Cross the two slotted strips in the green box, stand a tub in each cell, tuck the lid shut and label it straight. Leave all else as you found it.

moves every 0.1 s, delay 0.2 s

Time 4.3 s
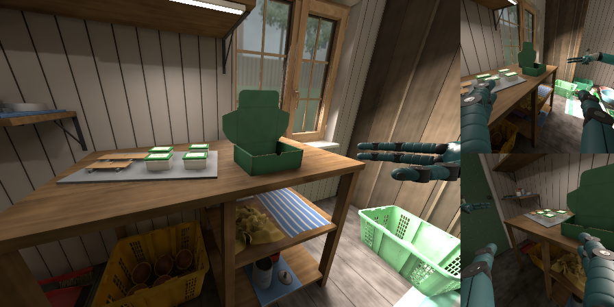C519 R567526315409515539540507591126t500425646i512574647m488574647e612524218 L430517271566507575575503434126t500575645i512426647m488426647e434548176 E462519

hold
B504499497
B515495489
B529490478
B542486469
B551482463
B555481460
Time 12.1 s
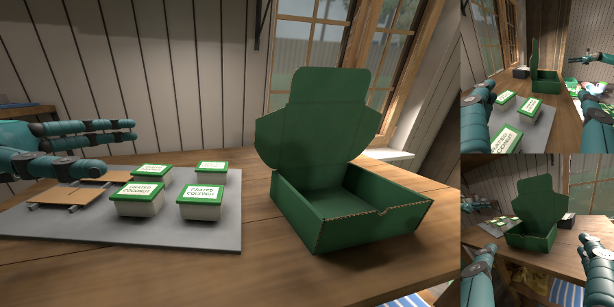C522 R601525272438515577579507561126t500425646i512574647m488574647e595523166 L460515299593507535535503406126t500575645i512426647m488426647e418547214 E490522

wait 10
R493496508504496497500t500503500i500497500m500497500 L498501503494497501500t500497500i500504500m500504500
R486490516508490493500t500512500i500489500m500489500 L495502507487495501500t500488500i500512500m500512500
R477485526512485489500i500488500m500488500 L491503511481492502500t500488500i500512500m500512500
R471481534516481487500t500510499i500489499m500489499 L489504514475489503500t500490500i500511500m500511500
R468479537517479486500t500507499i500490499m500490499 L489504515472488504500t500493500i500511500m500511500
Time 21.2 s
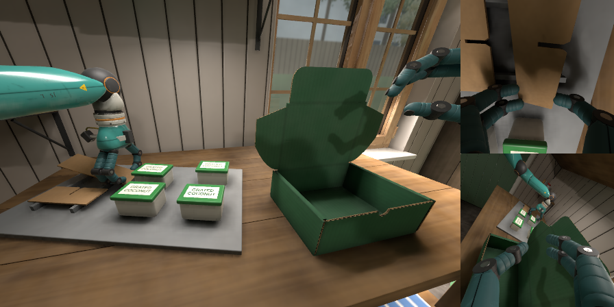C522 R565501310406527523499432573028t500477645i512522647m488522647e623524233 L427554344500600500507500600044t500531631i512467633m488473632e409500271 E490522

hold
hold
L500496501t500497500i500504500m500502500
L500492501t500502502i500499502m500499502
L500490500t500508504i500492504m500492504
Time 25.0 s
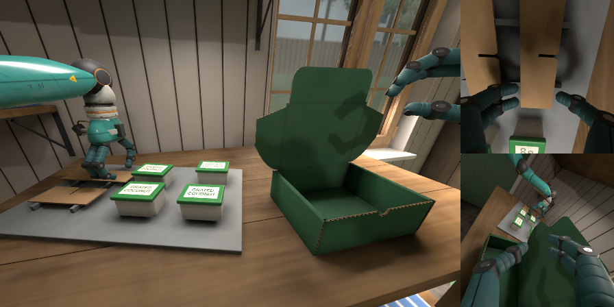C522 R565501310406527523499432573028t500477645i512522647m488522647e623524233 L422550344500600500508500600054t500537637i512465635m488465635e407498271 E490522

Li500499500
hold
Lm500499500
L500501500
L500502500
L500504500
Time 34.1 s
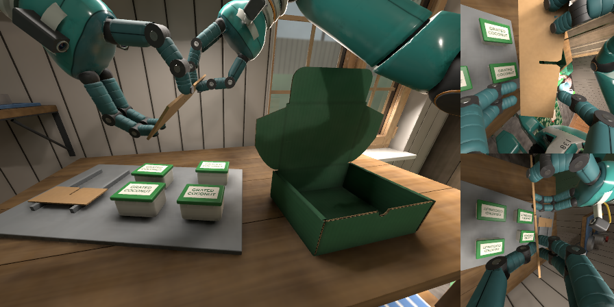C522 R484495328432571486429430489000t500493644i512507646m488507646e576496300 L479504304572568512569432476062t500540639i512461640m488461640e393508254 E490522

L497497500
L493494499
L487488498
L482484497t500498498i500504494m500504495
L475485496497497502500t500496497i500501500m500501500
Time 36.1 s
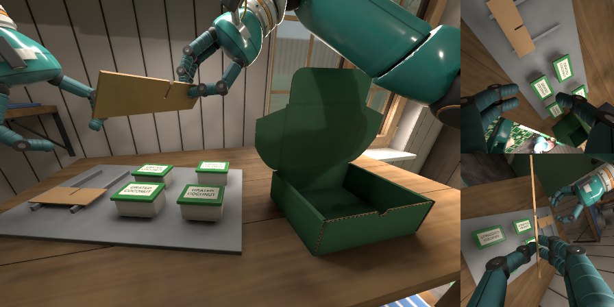C522 R481498324428568486432435534000t500493644i512507646m488507646e576500298 L431518314521596516550475583053t500536634i512465635m488465635e379491248 E490522

R495504494484516498500 L481523514491477508500e507491513
R494505494484516499500 L483525511492481507500e508497512
R494506494484516499500 L487528508494486506500
R495504494484516499500 L491531506496490504500
R495504494484516499500 L496535503
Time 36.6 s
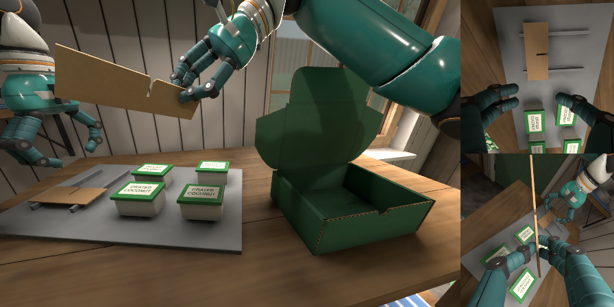C522 R478500321426566488446452569000t500493644i512507646m488507646e576503297 L420531321503600502514497599053t500536633i512465635m488465635e383486255 E490522

R495505494485516499500 L498536501500498501500
R496504495487513499500e497508496 L500530499
R497503497491509499500 L500522499
R498501498495505500500 L500511500
hold
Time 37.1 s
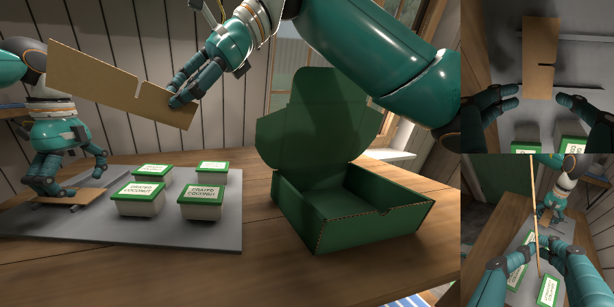C522 R476502318424565491465473590000t500493644i512507646m488507646e576507295 L418547322500600500507500600053t500536633i512465635m488465635e385493255 E490522

R500500500500500500500
hold
hold
L501502500
L501504500
L501505500
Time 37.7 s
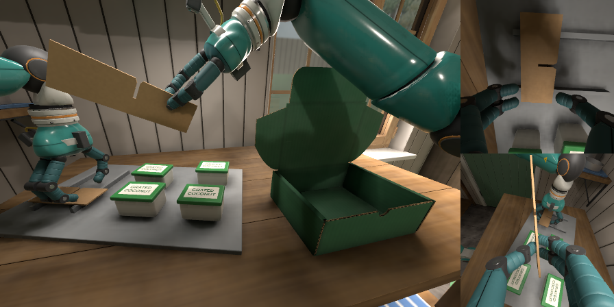C522 R475503318424565491469477592000t500493644i512507646m488507646e575508295 L418550322500600500507500600053t500536633i512465635m488465635e386494255 E490522

L501505500500501499500
L501504500
L501504500500500500500
Rt500522487i500480490 L500504500
L500504500
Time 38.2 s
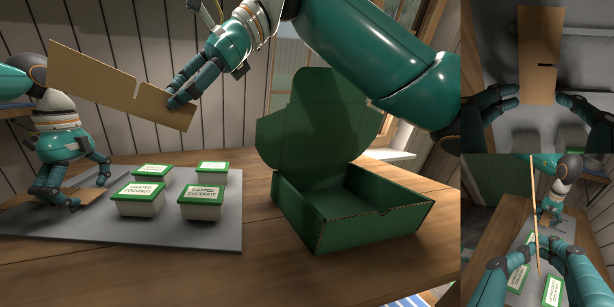C522 R475503318424565491469476592000t500493644i512507646m488507646e575508295 L419552322501600500508500600053t500536633i512465635m488465635e386495255 E490522

L500503500
L500503500
L500503500
L500500500t500501501
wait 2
Lt500501501
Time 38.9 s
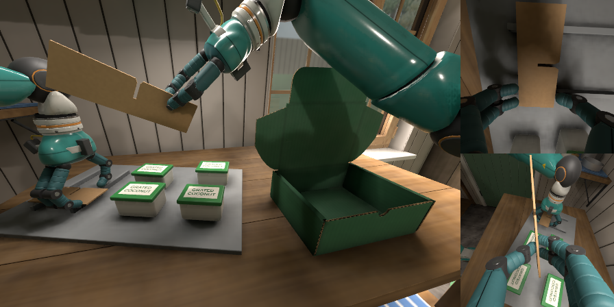C522 R475503318424565491469477592000t500493644i512507646m488507646e575508295 L419554322500600500507500600053t500536633i512465635m488465635e386496255 E490522

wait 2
L500502500
L499503500t500498498i500504496m500504496
L499504499t500495496i500505496m500505496
hold
Lt500499500i500499500m500503499
Lt500500502i500501500m500501500
L500501500t500498502i500502500
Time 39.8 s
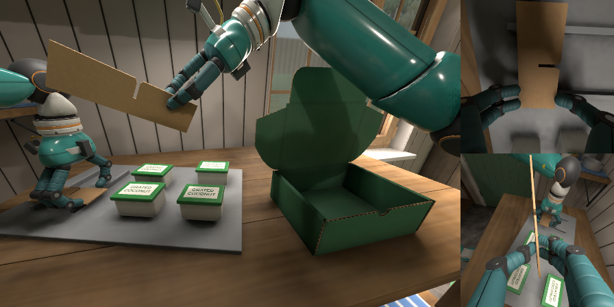C522 R475503318424565491469476592000t500493644i512507646m488507646e575508295 L419554322500600500507500600047t500533630i512469631m488469631e386496254 E490522

L500501500
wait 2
R513500493496503499500 L500492499
R525499485492505497500 L500481500
R531499482490506496500 L501468501500499500500t500497498i500503498m500503498
R531499482489506496500 L502460500500498499500t500496498i500504498
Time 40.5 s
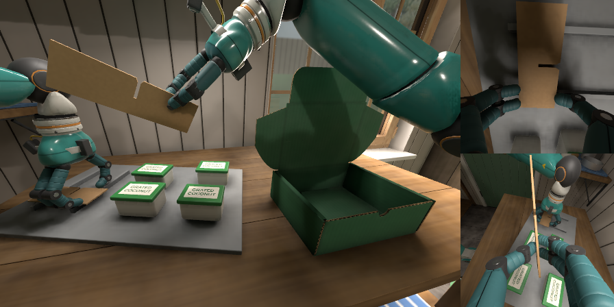C522 R477503317424565491471479593000t500493644i512507646m488507646e577508294 L419553322500600500507500600048t500533632i512469632m488469632e386496254 E490522

R531500482489507497500 L505458499499494496500t500495497
R529500483490506497500 L510459498498489493500t500493496i500505498m500505499
R518501490494503498500 L516461497496483489500e499485504
R506500497498501499500 L520461496496478486500t500492496i500506498e496483501
L522462495495475485500e495487499
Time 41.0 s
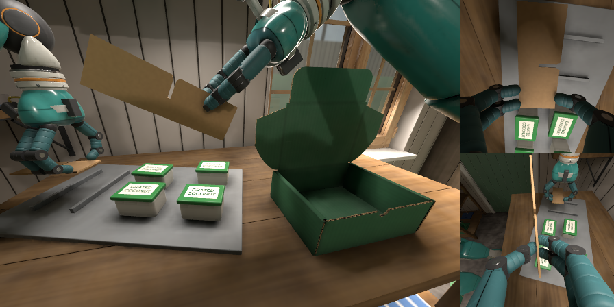C522 R494503307427568488482498598000t500493644i512507646m488507646e590509289 L421533321506600500498501600048t500534632i512469631m488469631e384488256 E490522

R499500500 L524463495495474484500i500507498m500507498
L524463495496474484500
L524462494496475483500
L523464494494476483500
L523464495492476483500
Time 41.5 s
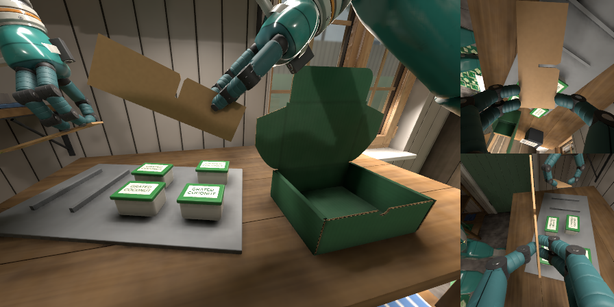C522 R495502306428568487483500599000t500493644i512507646m488507646e592509288 L434512319533594501457514589048t500533631i512469631m488469631e382482256 E490522

L524463495489477483500
L524463495486479483500
L524463495485481482500
L524464495484481482500
L524464495484482482500
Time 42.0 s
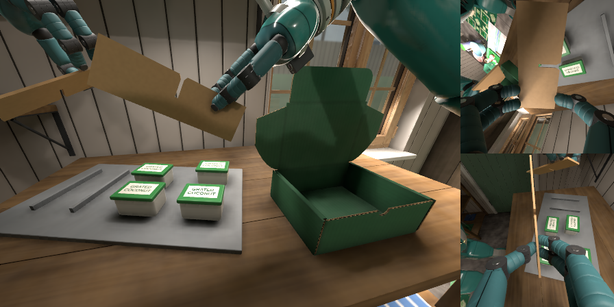C522 R495502307428568487483500598000t500493644i512507646m488507646e592509289 L447491316559580506433545559048t500534631i512469631m488469631e381480254 E490522

L524464495485482482500
L525468495485482482500
L527473496485483483500
L531487499487487485500
L535501502489490488500e508515506
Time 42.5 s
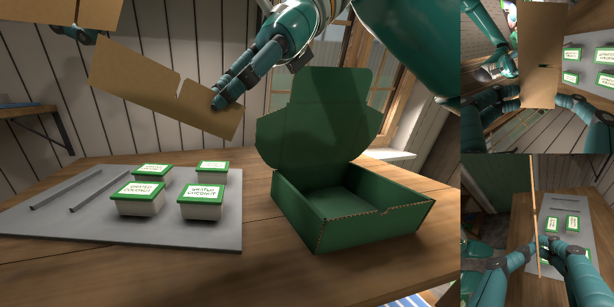C522 R495502307428568487483500598000t500493644i512507646m488507646e592509288 L461472313580559511440578519048t500534631i512469631m488469631e381479255 E490522

L537515504491493491500e512520508
L537523505494495493500
L531528504497497496500
L524529504498499498500
L516523503
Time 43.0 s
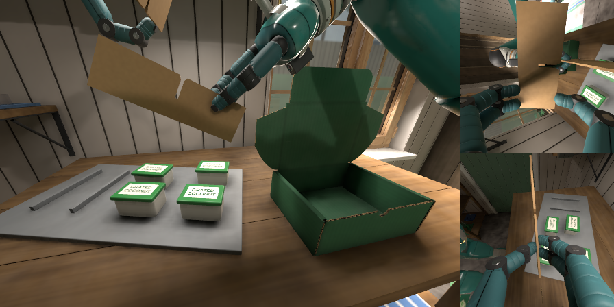C522 R495503306428568487483500598000t500493644i512507646m488507646e592509288 L480473315588544515456590494048t500534631i512469631m488469631e385486258 E490522

L510517502
L505509500
hold
hold
hold
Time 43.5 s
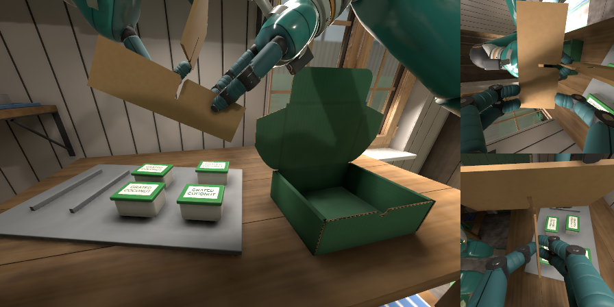C522 R495503306428568487483500598000t500493644i512507646m488507646e592509288 L488484316589543515458590492048t500534631i512469631m488469631e389492259 E490522

L499501500500499500500
L497503501499498499500
L496504501499498499500
L496505501499498499500
L497505501498498500500
L497505501498498500500
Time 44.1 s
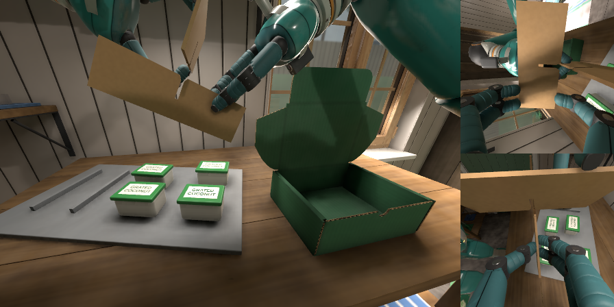C522 R495503306428568487483500598000t500493644i512507646m488507646e592509288 L487485316589542517459591490048t500534631i512469631m488469631e388493258 E490522

L497504501498498499500
L497504500499498499500
L497505499
L498505499
L498505499
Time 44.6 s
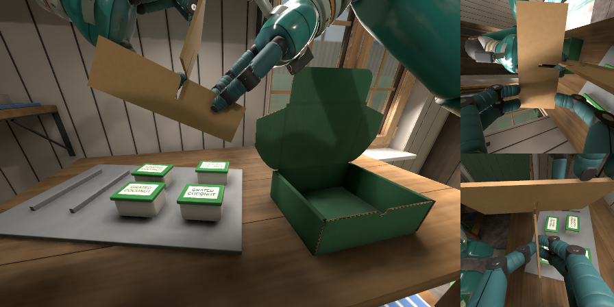C522 R495503306428568487483500598000t500493644i512507646m488507646e592509288 L485488317589541519461591486048t500534631i512469631m488469631e386494256 E490522

L498505499
L498505500
Rt500522488i500480489 L498505500
L498505499
L498505499
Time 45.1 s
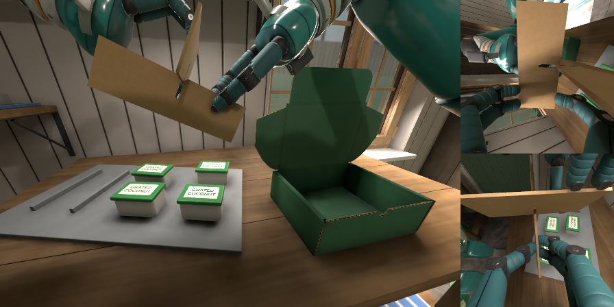C522 R495503306428568487483500598000t500493644i512507646m488507646e592509288 L484490316589541519461591486048t500534631i512469631m488469631e386495254 E490522

L497505499
L497505499
L498505499
L498505500
L498505500
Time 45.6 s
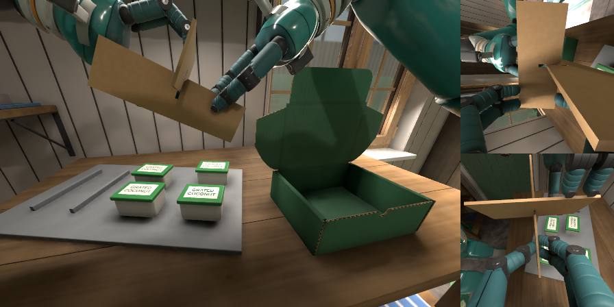C522 R495503306428568487483500598000t500493645i512506646m488507646e592509288 L483493316589542519461591486048t500534631i512469631m488469631e385497253 E490522

L498505499
L498505499
L498505499
L498505499
L498505499
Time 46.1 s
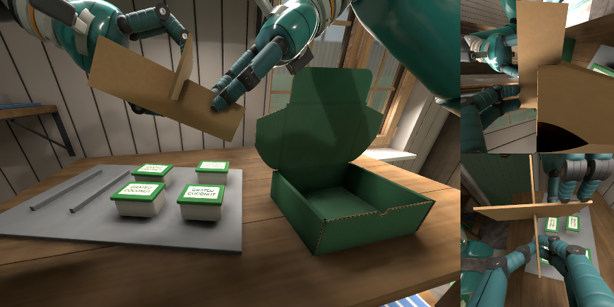C522 R495503306428568487483500598000t500493645i512506646m488507646e592509288 L482496316589542519461591486048t500534631i512469631m488469631e384498251 E490522

L498505499
L498505499
L498505499
L498505499
L498505499
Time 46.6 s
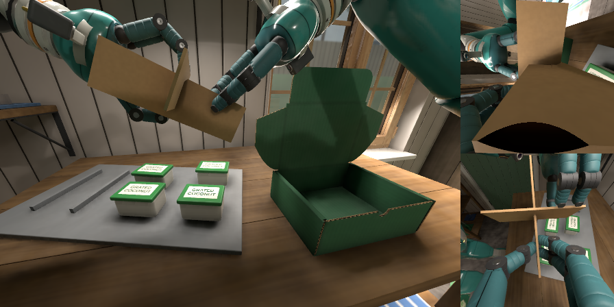C522 R495503306428568487483500598000t500493645i512506646m488507646e592509288 L481498315589542519461591486048t500534631i512469631m488469631e384500250 E490522

L498505500
L498505500
L498504499
hold
L500500500
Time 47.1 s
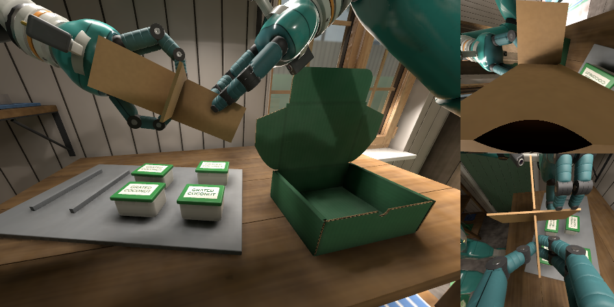C522 R495503306428568487483500598000t500493645i512506646m488507646e592509288 L479501315589542519461591486048t500534631i512469631m488469631e383501248 E490522

hold
Lm500506499
Lt500496499i500503499m500503500
Lt500500501i500499500m500499500
Lt500501502i500498501m500498501
Lt500504504i500497503m500497502
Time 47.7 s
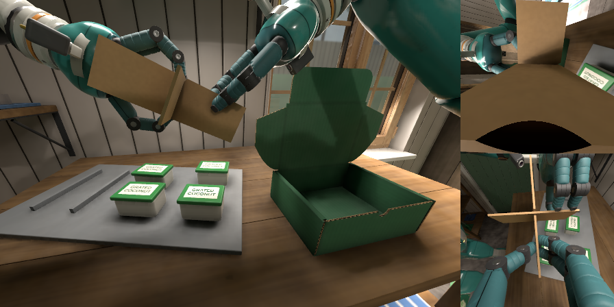C522 R495503306428568487483500598000t500493645i512506646m488507646e592509288 L479502315589542519460591486048t500534631i512469631m488469631e383501248 E490522

Lt500506507i500495507m500494507
Lt500507509i500493510m500493510
hold
Lt500504504i500496505m500497505
Lt500501501i500499502
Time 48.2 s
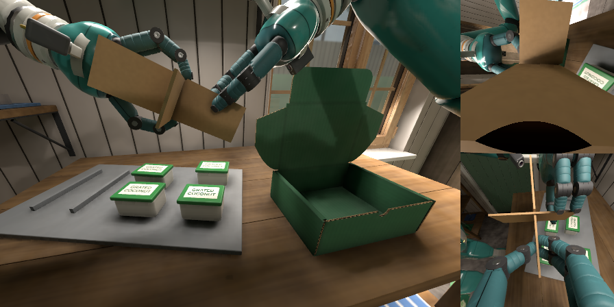C522 R495503306428568487483500598000t500493645i512506646m488507646e592509288 L479501315589542519460591486063t500541640i512461640m488461640e383501248 E490522

Lt500501500
Lt500499499
hold
hold
hold
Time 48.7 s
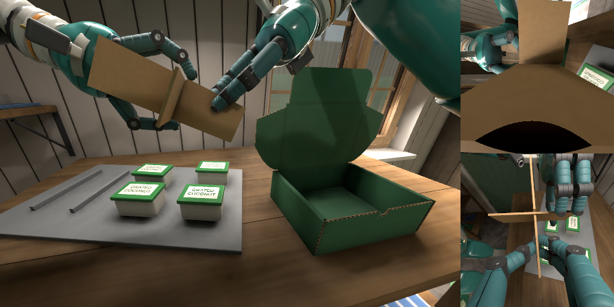C522 R495503306428568487483500598000t500493645i512506646m488507646e592509288 L479501315589542519460591486067t500543642i512459643m488459643e383501248 E490522

L499500500
L498499500
L492496498
L485493497
R501500500 L480491496
L479490496t500501501i500499501m500499501e492497490
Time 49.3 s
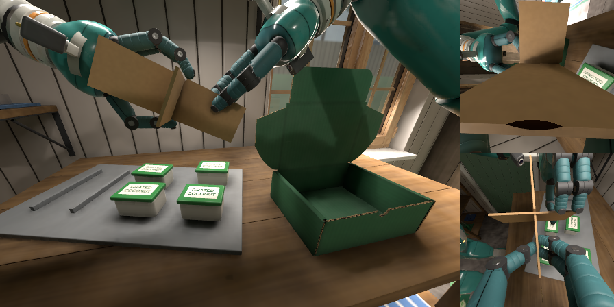C522 R495503306428568487483500598000t500493645i512506646m488507646e592509288 L478501314589542519460591486066t500542642i512459643m488459643e382500247 E490522

R502500500 L479490495501501501500t500510504i500491504m500491504
R502501500 L478491495503502502500t500514503i500486503m500483503
R505501500500500499500 L476490495509504505500t500513502i500486502
R508501500501500498500 L474490495515506509500t500509501
R519503500502500496500 L473490494520510513500m500497500
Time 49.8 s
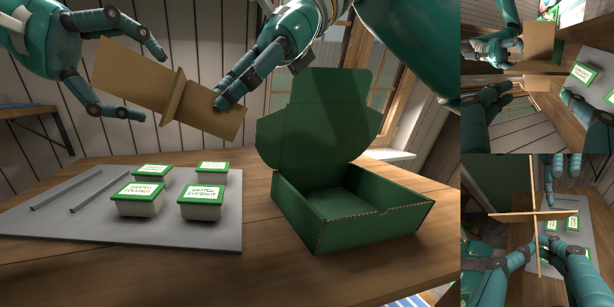C522 R496503307428568487483500598000t500493645i512506646m488507646e592509288 L467496312588543519459590489083t500550645i512451646m488450646e377498241 E490522

R534507500502500494500 L473492493524514516500
R546509499502500493500 L476495493524516517500
R550509499503500492500 L481499493522516516500
R551509499503499491500 L486501494519515514500
R551510500503499490500e530491478 L490502495516514513500
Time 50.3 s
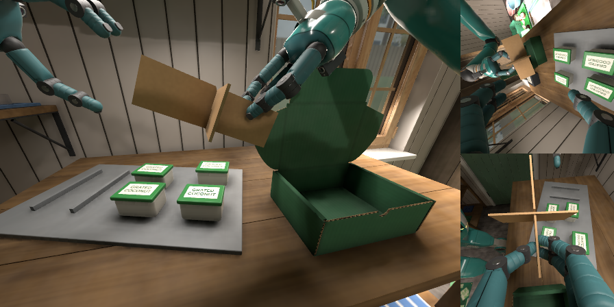C522 R510506307433574490483498599000t500493645i512506646m488507646e602507283 L452492308580556521440574530100t500559646i512443646m488442646e372490237 E490522

R551510500503500491500e529492476 L491502496514513512500
R550510500503500491500e528490475 L492503496513513512500
R550510499503500491500e527489474 L492504496514514512500
R550509500503500491500e530479471 L493503495515515513500
R549511501503500491500e529475470 L493505495515515514500
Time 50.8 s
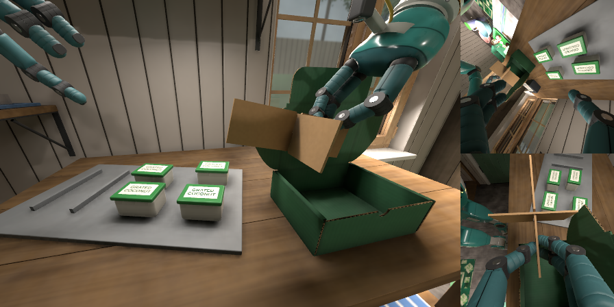C522 R535511307445583494482495598000t500493645i512506646m488507646e619502271 L447493306571567520438548562100t500559646i512443646m488442646e371487236 E490522

R548511503503499491500 L493504495515516514500
R539514506502499493500 L492506494515517514500
R525515510501500496500 L492506494515517514500
R514516514501501498500 L492506495514517514500e499499499
R509518516 L493506495513518514500
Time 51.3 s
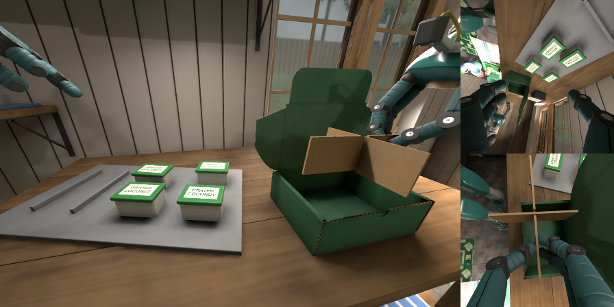C522 R564518308459591499481493598000t500493645i512506646m488507646e632494256 L442496303557579522454508589100t500559646i512443646m488442646e370485235 E490522

R506517516 L493506494512519514500
R504513513 L493504495511519514500
R502508507 L493505494510519514500
L493506494510519514500
L493506495509520515500
